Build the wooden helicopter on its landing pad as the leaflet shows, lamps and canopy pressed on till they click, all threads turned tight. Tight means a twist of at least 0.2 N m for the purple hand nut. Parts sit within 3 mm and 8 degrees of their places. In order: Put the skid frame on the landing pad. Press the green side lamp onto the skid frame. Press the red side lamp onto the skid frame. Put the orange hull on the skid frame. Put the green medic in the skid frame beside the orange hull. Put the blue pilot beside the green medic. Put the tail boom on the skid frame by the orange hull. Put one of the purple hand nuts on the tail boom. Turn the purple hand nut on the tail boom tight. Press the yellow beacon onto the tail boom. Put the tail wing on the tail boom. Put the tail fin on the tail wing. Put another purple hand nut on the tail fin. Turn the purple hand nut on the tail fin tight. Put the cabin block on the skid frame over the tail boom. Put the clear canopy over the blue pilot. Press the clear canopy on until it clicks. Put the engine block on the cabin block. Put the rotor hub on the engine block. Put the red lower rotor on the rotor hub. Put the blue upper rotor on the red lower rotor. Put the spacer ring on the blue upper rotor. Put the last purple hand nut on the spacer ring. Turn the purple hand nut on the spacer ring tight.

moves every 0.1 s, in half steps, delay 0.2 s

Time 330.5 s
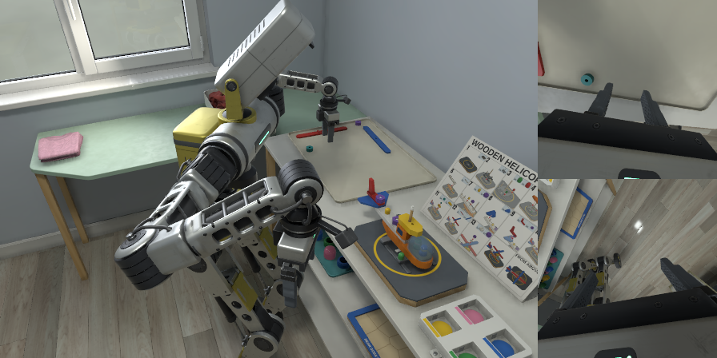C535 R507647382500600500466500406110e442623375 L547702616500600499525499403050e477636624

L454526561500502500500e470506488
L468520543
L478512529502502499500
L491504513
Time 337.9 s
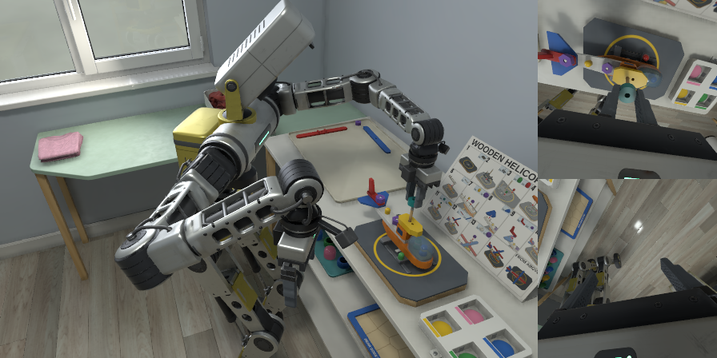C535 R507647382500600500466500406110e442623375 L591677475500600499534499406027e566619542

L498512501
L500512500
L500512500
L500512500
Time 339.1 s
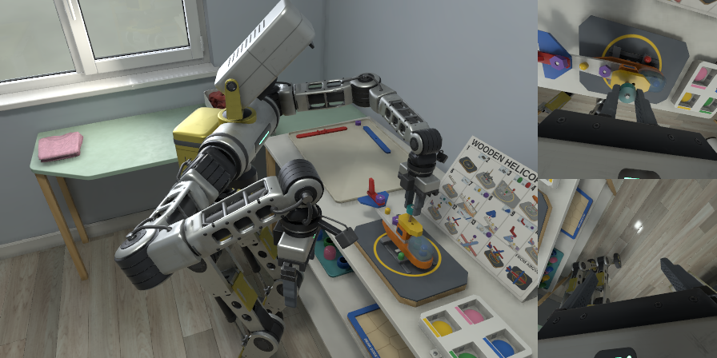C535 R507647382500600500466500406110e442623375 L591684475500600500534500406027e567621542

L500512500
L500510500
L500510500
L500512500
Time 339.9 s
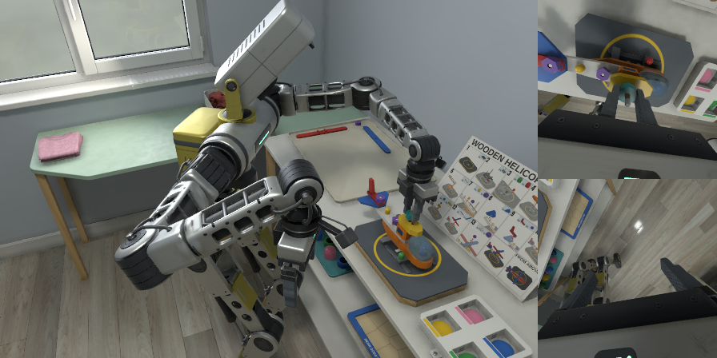C535 R507647382500600500466500406110e442623375 L591689475500600500534500406027e567624542

L500510500
L500508500
L500508500
L500506500
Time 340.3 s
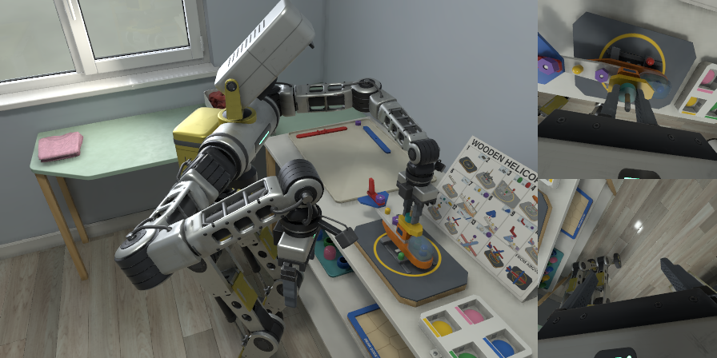C535 R507647382500600500466500406110e442623375 L591691475500600499534500406027e567625542

L500506500
hold
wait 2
L500502500500500500514
hold
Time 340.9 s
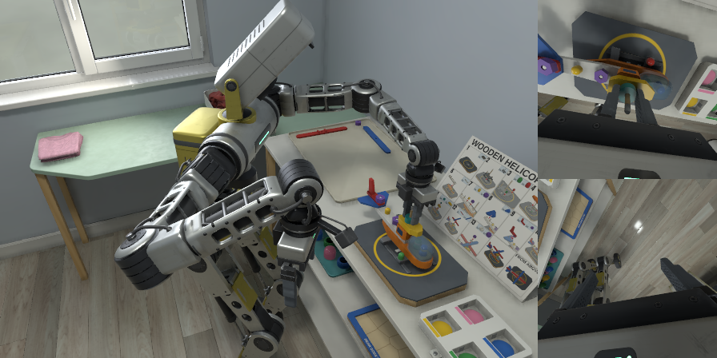C535 R507647382500600500466500406110e442623375 L591692475500600500534500406027e567626542

hold
hold
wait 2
L500480500
L499458503e497472504
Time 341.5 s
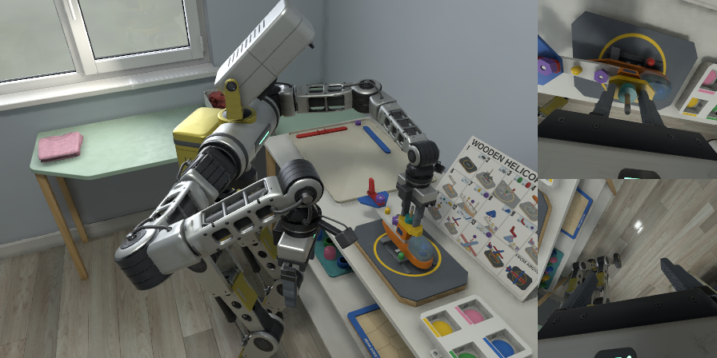C535 R507647382500600500466500406110e442623375 L591693475500600500534500406041e567626542

L498430510
L495418525500500500505
L489434559
L481464592502500499500
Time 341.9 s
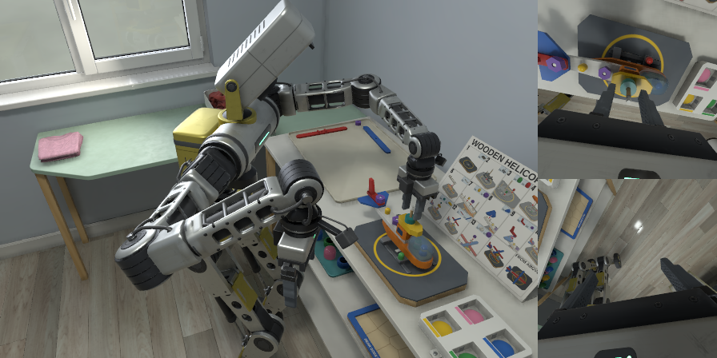C535 R507647382500600500466500406110e442623375 L591684475500600500534500406041e567621543

L478488609501500497500e490484610
L477496612501502497500e482490612
L477502612e475500608
L478506613502500499500e466504608
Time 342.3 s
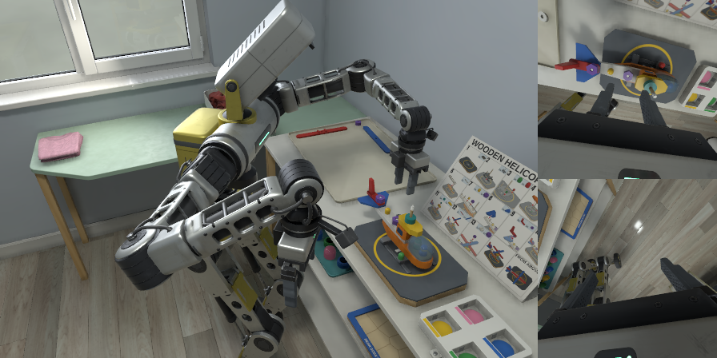C535 R507647382500600500466500406110e442623375 L588675492502600500534499406046e566616561

L480508613503500496500
L480510613
L480512613502502499500
L480516613502502499500
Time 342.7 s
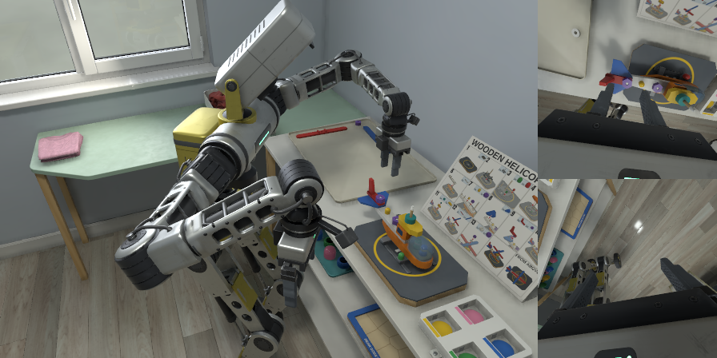C535 R507647382500600500466500406110e442623375 L583676516504600500533499406046e559616584

L482518612
L483520611503500496500
L483524609
L483526609504502498500
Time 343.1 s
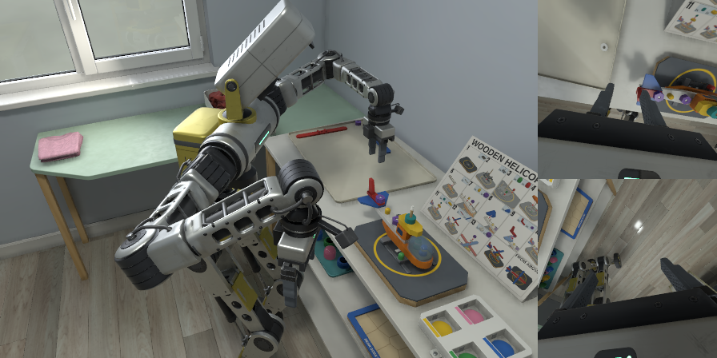C535 R507647382500600500466500406110e442623375 L579679540505600500532499405046e545623605

L481526610
L481524610501502497500
L478524609501500497500
L478526609503500496500e401542526
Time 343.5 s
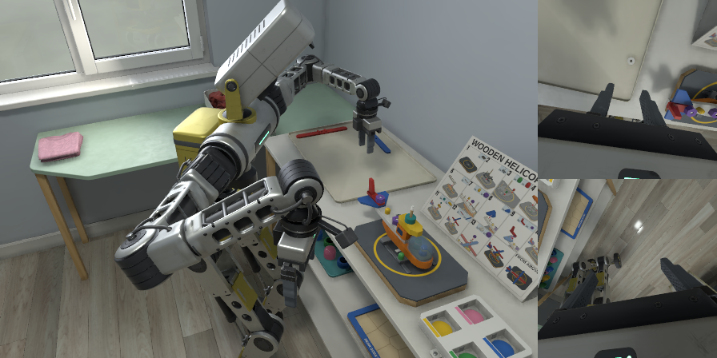C535 R507647382500600500466500406110e442623375 L575684563507600502531500405046e527631619

L478526609
L475526608501502497500
L473526607
L473524607503500496500e421524499
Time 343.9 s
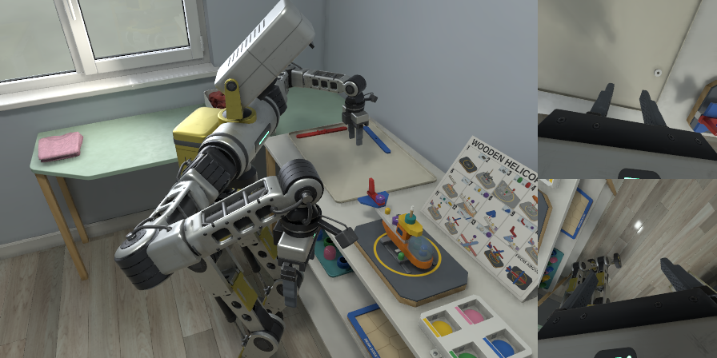C535 R507647382500600500466500406110e442623375 L570689587509600502531499405046e505640625

L474524609e433522495
L474526609501502497500e443518493
L475526608501502497500e452510493
L475524606503502496500e463504494
